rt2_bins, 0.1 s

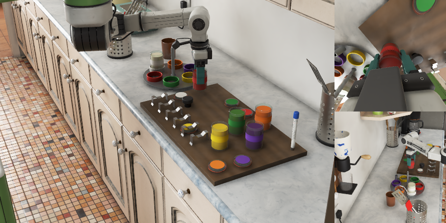R 767 115 988, 0 0 -100, -37 -93 0, 56. Base. Camera -71 -1427 1824, 36 79 -49, 90 -43 -3

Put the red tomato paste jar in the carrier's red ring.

0 121 146 129 128 128 143 128 128 128 128
